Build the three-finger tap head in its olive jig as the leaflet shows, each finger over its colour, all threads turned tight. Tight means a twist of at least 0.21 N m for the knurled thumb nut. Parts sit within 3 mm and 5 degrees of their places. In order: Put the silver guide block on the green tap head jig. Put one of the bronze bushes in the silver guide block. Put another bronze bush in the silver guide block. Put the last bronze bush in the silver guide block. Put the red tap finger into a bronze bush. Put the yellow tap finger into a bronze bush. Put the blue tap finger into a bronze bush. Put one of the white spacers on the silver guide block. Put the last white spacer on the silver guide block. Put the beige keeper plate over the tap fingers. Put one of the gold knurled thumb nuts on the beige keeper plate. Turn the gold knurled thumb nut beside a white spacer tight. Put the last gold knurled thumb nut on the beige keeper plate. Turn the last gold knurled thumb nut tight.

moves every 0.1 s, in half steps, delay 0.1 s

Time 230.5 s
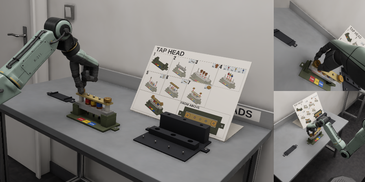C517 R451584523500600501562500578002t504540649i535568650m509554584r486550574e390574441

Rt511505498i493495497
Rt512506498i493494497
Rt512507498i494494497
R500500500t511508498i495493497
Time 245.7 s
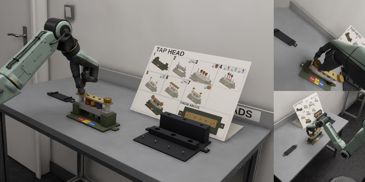C517 R451585523500600501562500578000t502541649i537567650m509554584r486550574e390574441

Rt509504500
Rt510504500i495495498
Rt510504499i494495497
Rt511505499i493495497
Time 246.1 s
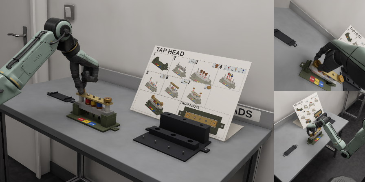C517 R451584523500600501562500578004t505539649i534569651m509554584r486550574e390574441

Rt512506498i493495497
Rt512507498i493494497
Rt512508498i494493497
hold
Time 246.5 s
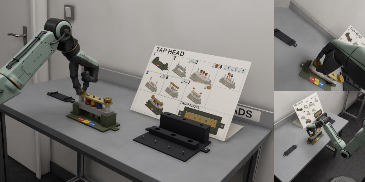C517 R451585523500600501562500578010t511535649i526573650m509554584r486550574e390574441

Rt505500500i497501500
Rt504497500i499504500
Rt503496500i500505500
Rt497498500i504502500
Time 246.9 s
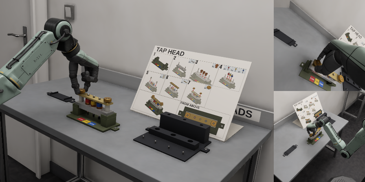C517 R451585523500600501562500578015t517531649i521577650m509554584r486550574e390574441

Rt490502500i510498500
Rt485507500i514494500
Rt487509500i513492500
Rt494509499i506492499
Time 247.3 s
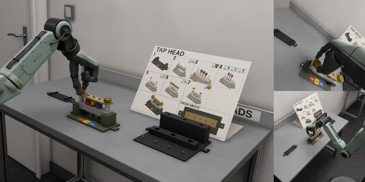C517 R451585523500600501562500578011t505534649i534574651m509554584r486550574e390574441

Rt502509499i499491498
Rt507509499i494490498
Rt509506500
Ri495494498
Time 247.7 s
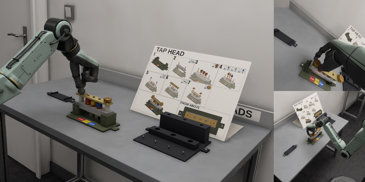C517 R451585523500600501562500578000t503541649i536567650m509554584r486550574e390574441

Rt509505500i496495498
Rt510504499i495495497
Rt512504499i494496497
Rt513504499i493496497
Rt514505499i493495498
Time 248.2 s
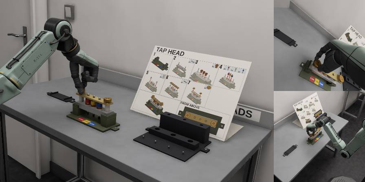C517 R451585523500600501562500578003t504539648i533569650m509554584r486550574e390574441

Rt514506499i493494498
Rt513507499
Rt509508498
Rt508505499i499495498
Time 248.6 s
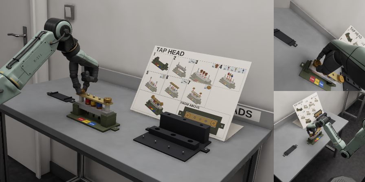C517 R451585523500600501562500579011t512534649i523574651m509554584r486550574e390574441

Rt506498499i499502499
Rt505495500i499505500
Rt504496500
hold
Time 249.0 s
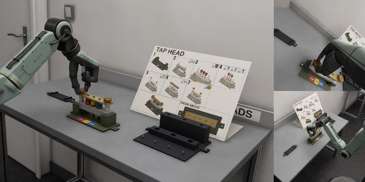C517 R451585523500600501562500578015t517531648i521576650m509554584r486550574e390574441

hold
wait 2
Rt501501500i499502500m500499504r500499503
Rt501502501i499503500m499498505r500499506
Rm499500502r500499505
